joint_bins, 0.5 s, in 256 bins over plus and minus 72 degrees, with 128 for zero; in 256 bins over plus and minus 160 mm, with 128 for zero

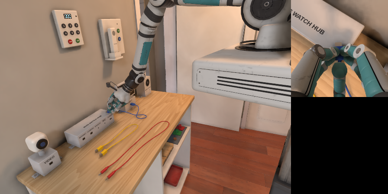R joints 0 69 86 102 31 -1, 724 128 86, 45 50 -74, 7 -84 -53, 17, tips 0 -13 147, 14 -4 147, 11 11 147, 13 -17 94, -14 -7 146. Torso joints 868. Base. Camera -38 570 512, 67 -63 -39, -71 -70 -9

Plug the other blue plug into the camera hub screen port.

128 128 128 128 128 128 50 128 120 128 132 126 128 142 145 136 128 128 128 110 119 135 128 128 128 128
